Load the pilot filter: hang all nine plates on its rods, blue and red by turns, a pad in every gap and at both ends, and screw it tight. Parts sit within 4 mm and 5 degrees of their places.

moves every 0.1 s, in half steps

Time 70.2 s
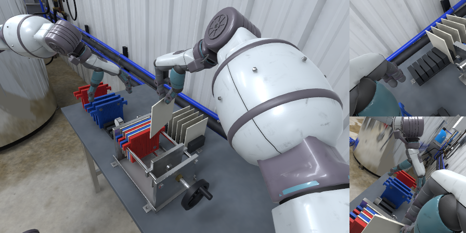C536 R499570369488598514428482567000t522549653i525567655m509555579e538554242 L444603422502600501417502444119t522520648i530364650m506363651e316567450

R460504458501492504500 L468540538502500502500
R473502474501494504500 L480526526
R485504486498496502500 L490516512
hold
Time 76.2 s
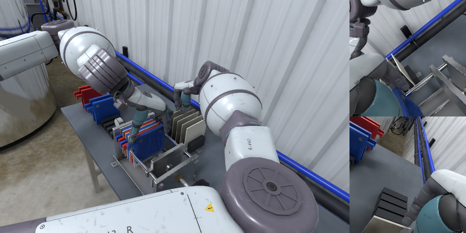C536 R518616422495600508452491587000t521544653i525569655m509555593e536565284 L490604368501600501417501445110t521508653i529385657m506372655e398557444

Rt500504500i500495500 L488528512
R502500498 L490522512
Rt500499500 L493512509
Rt500503499i501494498m500500499 L495508505
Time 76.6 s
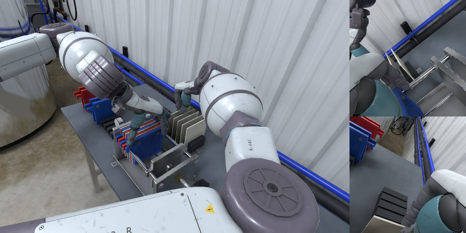C536 R518615422495600508452491587000t521545653i525566656m509555593e536565284 L488608370501600501417501445110t521508653i529385657m506372655e394560446

Rt501509497i502490496m500499496 L496508503t499494502m500508501
R500494500t501512496i502489496 L498508500t500498500m500503500
R500484500m500500496 Lt499500500m500499500
R500472500m500500496 Lt500501500i500499500
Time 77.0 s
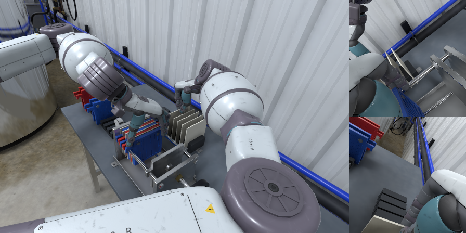C536 R518613422495600508452491587000t521547653i525565655m509554588e536564284 L488609370501600501417502445112t521510653i529385657m506370654e394561446

R500460500i502489496m500500496e499474504 L500500500i500498500m500499500
R500446500m500500496 L500498502t500501500i500498500m500499500
R500434500500500498500 L500494502t500503499i500497500m500497499
R500432500m500500496 L500482500t499508497i500490497m500494497
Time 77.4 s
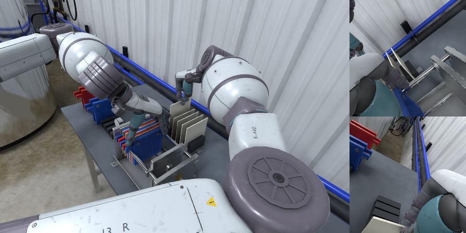C536 R519603422495600508452491587000t521547653i526565655m509554584e536558284 L488608370501600501417501445116t522511653i529381657m506369654e394561446

R500430500e495464507 L498470500t499510495i500486495m500493496
R500432500m500500497e494462503 L496460503t500507497i500486495m500496498
R500432498m500501498e495464505 L490452512t500503498i501487495m500499500e482468503
R499434494e494470501 L469454534i501489495e450472515
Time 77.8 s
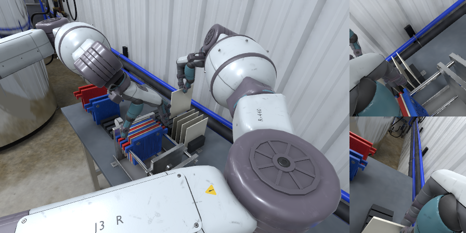C536 R519586421495600508452491587000t521547653i526565655m509555580e535551285 L486599372501600501417501445119t521520649i530370653m506363651e392556447

R496434489e495470497 L449464557i501490495e413486527
R490440479500496500500e502476486 L433482574e391500529
R486446468500492502500e502482477 L427494581e375514529
R484458454502490502500e506490464 L427500581e372518522
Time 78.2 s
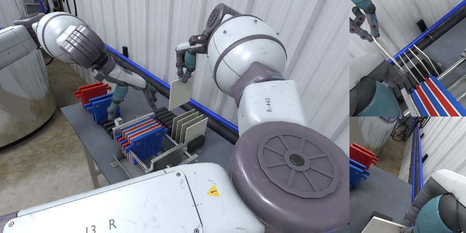C536 R516574416494599508449490585000t521547653i526565655m509555580e535546282 L472595388501600501417502445119t521520648i530366652m506363651e370555453

R482472444502488502500e508498454 L429502581e370518514
R479484437503488504500e511506447 L429500581e367514506
R479492435501490504500e511510445 L427500581500498500500e366514498
R479498437500490502500t502511497m500501499e509512446 L427498583e366514490
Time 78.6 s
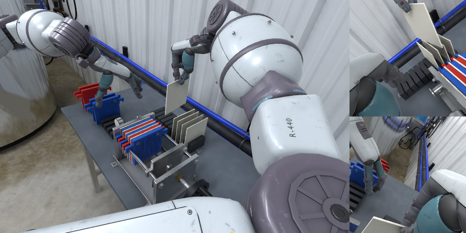C536 R512571402493599510443488581000t521547653i526565655m509555580e537546271 L456595406502600501417502444119t521520648i530366652m506363651e341559454

R477502437500490502500e507514444 L427500583e373514481
R479502435501490504500e506514442 L427500581
R479502435501488504500e505512444 L427500581
R479502435501488504500 L427500581
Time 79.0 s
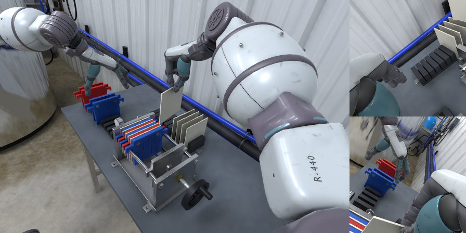C536 R507571388491599511437485576000t522547653i526565655m509556579e538549258 L440595424501600501417502444119t521520648i530366652m506363651e313562449

R477500437500490502500 L427498583
R479502437502490502500 L427502583
R479502437503488504500e499512447 L427506581
R479502435501488504500 L428516579
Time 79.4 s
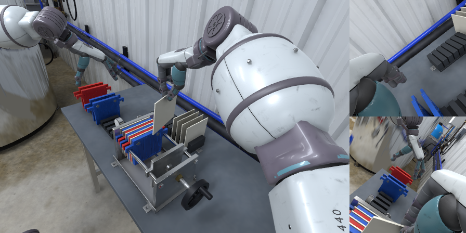C536 R502571375489599513431483570000t522547653i526565655m509556579e538552246 L424596442501600501417501444119t521520648i530366652m506363651e291565439

R479500437500490502500 L433530574502498500500
R482502444500492502500 L442544565
R484500454500492502500 L454546552
R490502467498494502500 L468538538
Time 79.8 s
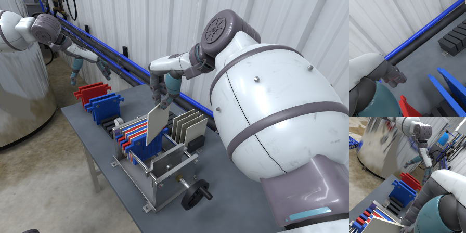C536 R498571363487598513427482566000t522547653i526565655m509556579e538555236 L413605455501600501417502444119t521520648i530366652m506363651e277566430

R494502479498496502500 L480526524
L490514512
hold
L500500500
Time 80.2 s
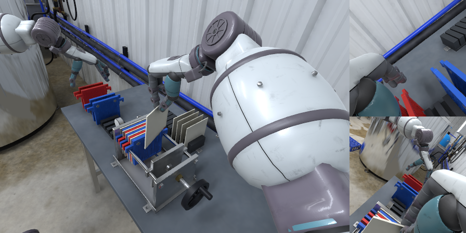C536 R497571361487598513426481565000t522547653i526565655m509556579e537555234 L411608457501600501417502444119t521520648i530366652m506363651e275567428

R500500500
R498502500e499494496 L500502500
R496518503502504502500e498502488 L504518501
R495542507504508501500e499518480 L505534503
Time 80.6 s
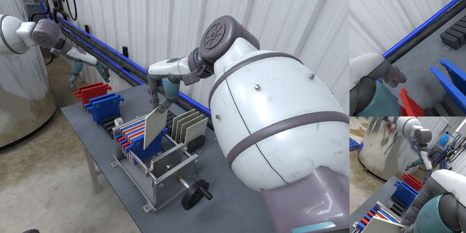C536 R497573362486598514428480567000t522547653i526565655m509556579e537555233 L411610457501600501417502444119t521520648i530366652m506363651e275567428

R493572509504506501500t503511496e500528486 L505536503500502500500
R491594510502506502500e500538490 L502530500
R490604510500516502500e498536478 L500524500
R490600510498530502500e495522470 L500516500t500498501i500505502m500503501
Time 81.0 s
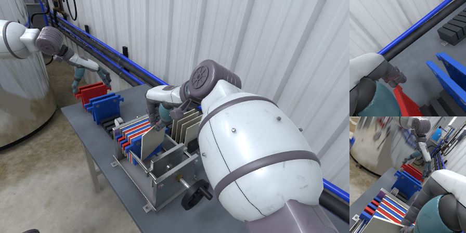C536 R495594364487598516435479573000t522547652i526565655m509556579e537562230 L412616458501600501417502444119t521520648i530367652m506363651e275567428

R489584508498538502500 L500508500t500495503i500509503m500506503
R493566507500538502500 L500504500t500492504i500511502m500509503
R495544505500530502500 Lt500490504m500510502
R496526503500520500500t502508498i501492498 L500502500t500489503i500504500m500499500
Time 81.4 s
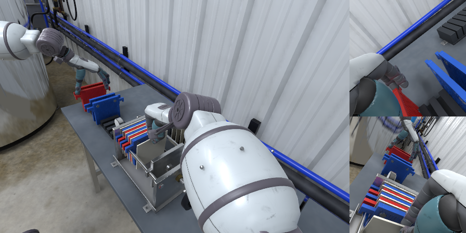C536 R494606366488598517453480586000t522547652i526565655m509556579e536565225 L412617458501600501417502444117t521513652i530379655m506372654e275567428

R498512502t501503499i500497499 Lt500497501i500499500m500500501
R500506500t500499500i500500499 Li500502500m500503500
R500500500i500501500 Lt500497501i500505501m500508501
R500498500500500502500t501501500i500504501 Lt500492502i500506502
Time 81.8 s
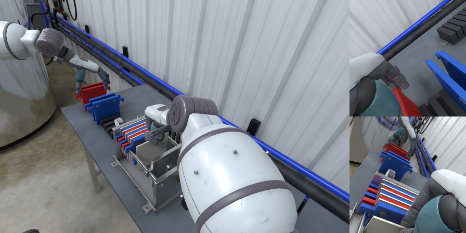C536 R494607366490598518457480588000t521544653i526564655m509556579e536565224 L412617458501600501417502444113t521511653i530381655m506372654e275567428

R500496498505496503500t500501499i499507501 Li500504501
R502496498511490506500t500499499i499508500 L500498500t500490502i500505500m500508500
R501496496514486508500t500496499i499508498m500499504 L500490500
R501496496514486508500t500495501i498513500m500498508 L500476500
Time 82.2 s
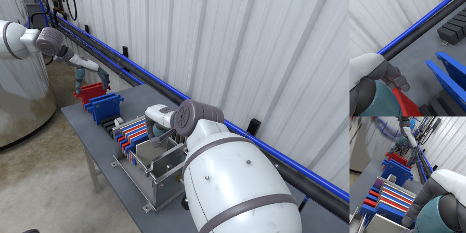C536 R493606366484596524452471583001t521542652i525571654m509555581e535568222 L412616458501600501417502444107t522508654i530388656m505372654e275567428

R500496498514486508500t500497501i499506500m500497507 L500454500t499491502i500502500m501510501
R498496500514486508500t500500501m500498506e497518496 L500432500t498491502
R496496501514486508500t500502500i500498500m500499504 L502410500
R494496503512486508500 L502396500
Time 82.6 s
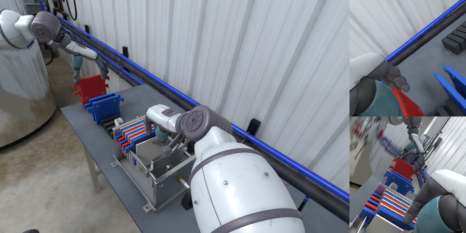C536 R493605366476592532445460574003t521541653i524576655m509553589e534572220 L412600458502600501417502444107t521508654i530390656m506372654e276566429

R488498512509488507500m500500503 L502390498
R481498521509490507500m500501502 L507392493
R483498519m500501502 L522402476
R490498512m500501502e503504508 L539416457e557480537
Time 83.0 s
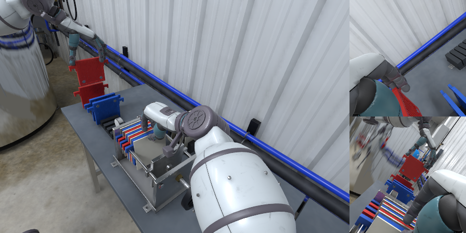C536 R489604370471589535443455568003t521541653i524575655m509553592e535577224 L415578454502600501417502444107t521508654i530390656m506372654e282564434

R497488505e503492506 L556444438
R502478502m500501501e503486504 L568466424
R510468510498502498500 L573488419
R517466526493504495500 L573498419e583476537
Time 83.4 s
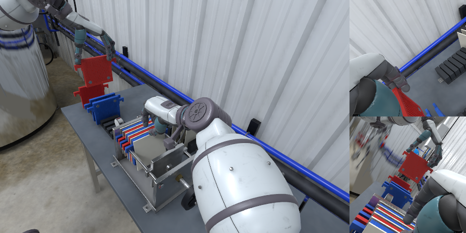C536 R490600371471590534443456569003t521541653i524575655m509554593e536574226 L427572440501600502417502444107t521508654i530390656m506372654e299560443

R531474550490506491500 L573502419e587476536
R546486569488508490500 L573500419e595474533
R554496582486510490500 L573502419e598476530
R557498588484512491500 L573500419e606474525
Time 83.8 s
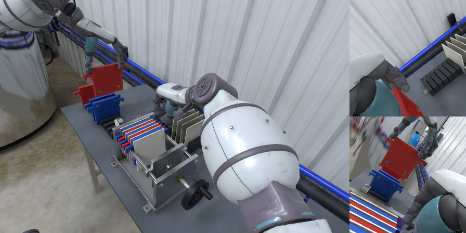C536 R501597386479594526445467577003t521541653i524575655m509554593e539568241 L445572420501600501417502444107t521508654i530390656m506372654e319554450

R560498589484512489500 L573498417e609470520
R557500588486512488500 L573498417
R557512586486512488500 L573500417
R557522584486510488500e493476592 L573502419e620472500
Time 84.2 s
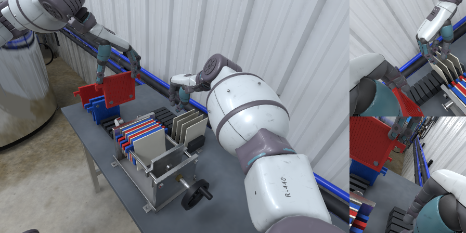C536 R513598404487598515449480584003t521541653i524575655m509554593e540562262 L461572402501600502417502444107t521508654i530390656m506372654e345548453

R549530575488510488500e490478583 L573500419e616472492
R539534560490510490500e489486567 L571498417e619472484
R527528542492506491500 L571498415500500498500e618470478
R521520527495504493500 L573498417
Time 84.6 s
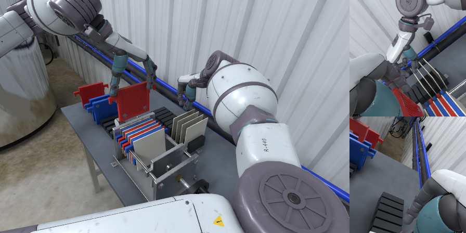C536 R521604415493599508452489587003t521541653i524575655m509554593e537558277 L474572386501600501417502444107t521508654i530390656m506372654e371542450

R511510514 L573498419
L571500419e609478461
L563500427e593476460
L551498441t498492502m501511501
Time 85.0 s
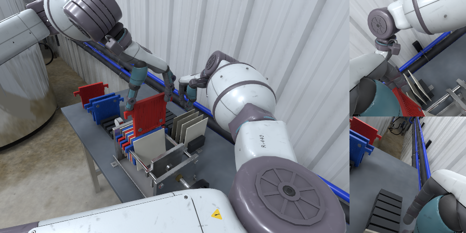C536 R522606417495600508453491588003t521541653i524575655m509554593e537558280 L491572367501600501417502444107t521508654i530390656m506372654e394537442

L535498457
L524498474
L512500488
hold
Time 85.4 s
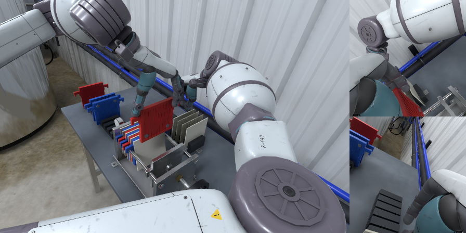C536 R522606417495600508453491588003t521541653i524575655m509554593e537558280 L496572362502600501417502444108t520509653i530390656m506372654e403536438

hold
hold
R502520498 L494520501
R505538495500502500500 L490544504502502502500
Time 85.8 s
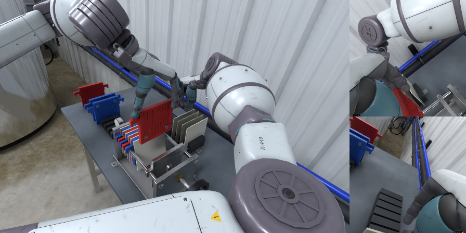C536 R522608417495600508453491588003t521541653i524575655m509554593e537559279 L495575362502600501417502444108t520509653i530390656m506372654e402537438

R504542497 L494574503e501532508
R502530500 L498594502500500502500t500491502m500510501e505542507
R500522500e500508502 L496598503e502550512
R500518500t500501500i500498500 L493590507e496552513
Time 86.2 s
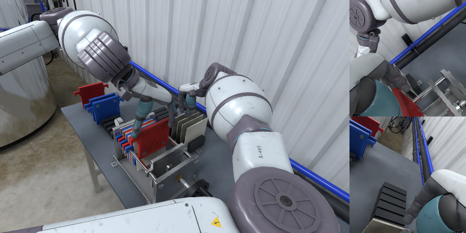C536 R523614417495600508454491588003t522542653i524575655m509554593e537563279 L494594363501600502417502445107t521509653i530390656m506372654e403546440

R500508500t500504500i501494500 L491568510e492540512
R500508498 L490552510e490530510
Rt500503501i501494500 L490534510
Rt500503500i501494500 L488530512
